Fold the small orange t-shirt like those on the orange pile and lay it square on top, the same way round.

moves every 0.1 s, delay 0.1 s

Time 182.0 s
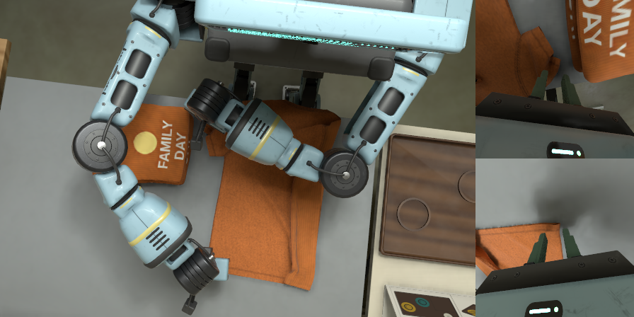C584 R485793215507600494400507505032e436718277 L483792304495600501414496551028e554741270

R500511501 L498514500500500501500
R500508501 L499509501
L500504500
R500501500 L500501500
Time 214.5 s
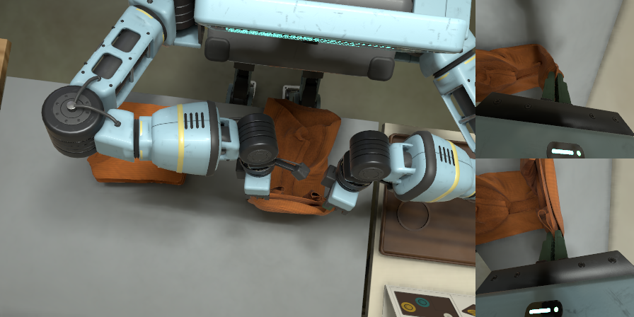C584 R514754259508591459491460409004e433693284 L551755253484591461465458416004e634723268

hold
hold
L500500500
hold
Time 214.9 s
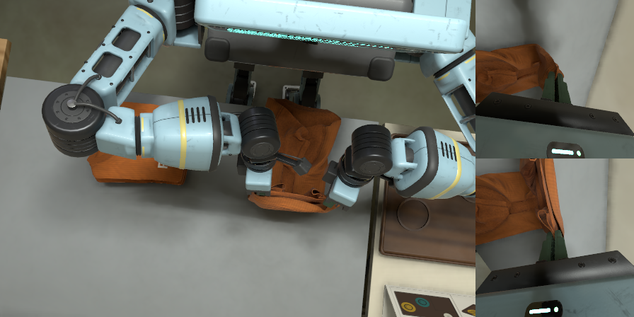C584 R515753260508590457491458410004e433692285 L551754254483590460464456417004e634723268

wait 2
R499500499 L500500499
B499500500
R500500498 L499500498 B498500500
R500499497 L499500497 B497500500
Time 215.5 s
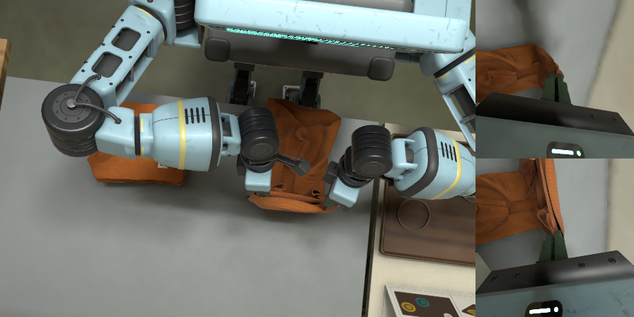C584 R514753259508590457491458410004e433693285 L551754253483590460464456417004e634723268

R500500496 L500500497 B496500500
R499500496 L500500496e501495501 B496500500
R499500496 L499500495e499497500 B495500500
R499500494 L499500494e500499500 B494500500
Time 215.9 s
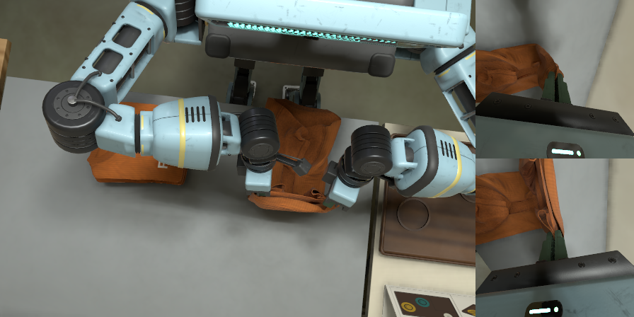C584 R514753259508590457491458410004e433693286 L550754253483590460464456417004e634722270

R500500494 L500500494e499501500 B493500500
R500499493 L500499493499500500500 B493500500
R499500492 L499500492 B492500500
R499500491 L498500491 B492500500
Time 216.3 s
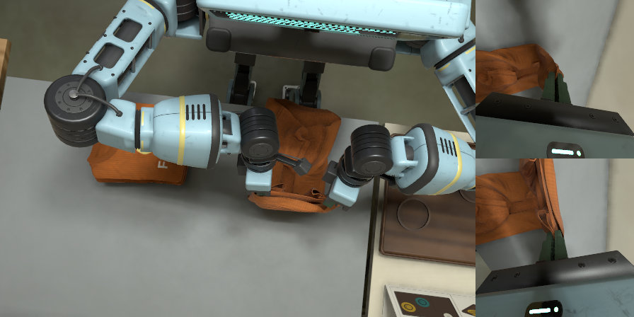C584 R514753259508590458491458410004e433694289 L551754253483590459464456418004e634722273

R499500491 L499500491 B491500500
R499500490 L499500491 B490500500
R499500490 L499500490 B489500500
R499500490 L498500489 B489500500
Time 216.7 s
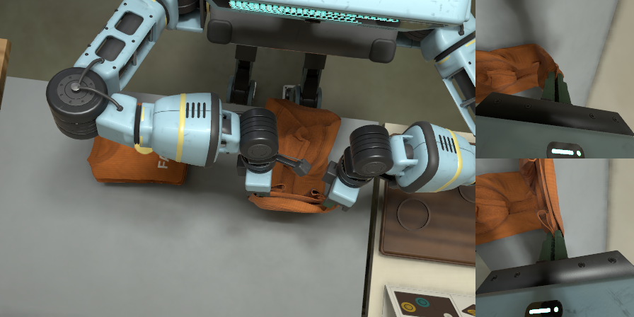C584 R514753259508590458491458410004e434695293 L550754253483590459464456418004e634723276

R499500489 L498500488 B488500500
R498500487 L499500488 B487500500
R498500487 L499499488 B487500500
R499500487 L499499487 B487500500
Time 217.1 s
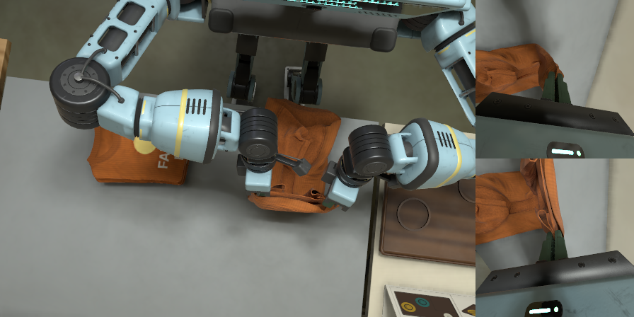C584 R514753259508590458491458410004e434696297 L550754254483590460464456418004e634723281

R499500486 L498500485 B486500500
R498500486 L498500485 B486500500
R498500486 L498500486 B485500500
R498500485 L498500486 B485500500
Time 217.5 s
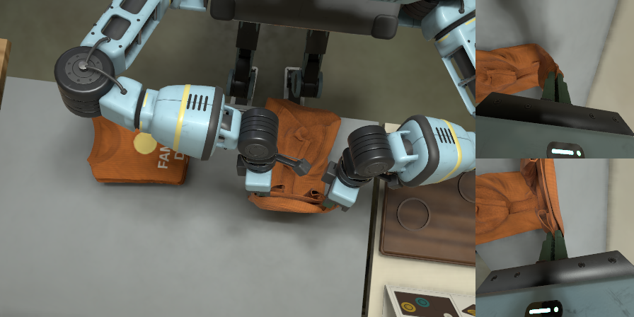C584 R514753259508590458491458410004e435697303 L550754253483590460464456418004e633724286

R498500485499500500500e503500499 L498500485e498497499 B484500500
R499500484e503499499 L498499484 B484500500
R499499484 L498499484 B484500500
R498500484 L498500484 B484500500
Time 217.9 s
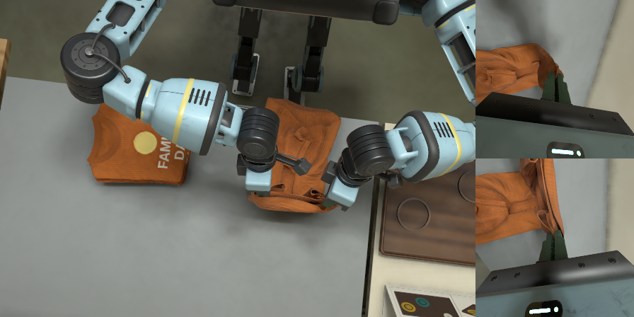C584 R514753260508590457491458410004e437698309 L550754254483590460464456418004e632723292

R498500483 L498500483 B483500500
R498500483 L498500483 B483500500
R498500484 L498500484 B483500500
R498500483 L498500484 B483500500
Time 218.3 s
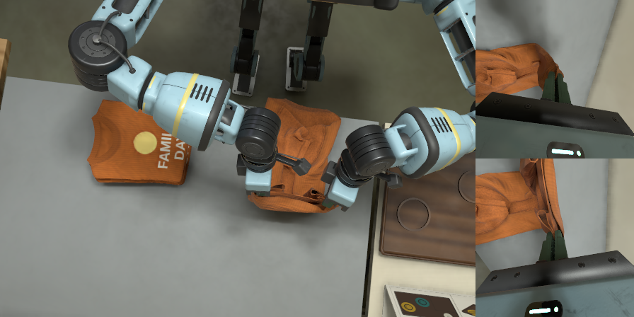C584 R514753260508590457491458410004e439699315 L550754253483590460464456418004e630723298

R498500483 L498500483 B483500500
R498500483 L498500483 B483500500
R498500483 L498500483 B483500500
R498500483 L498500483 B482500500
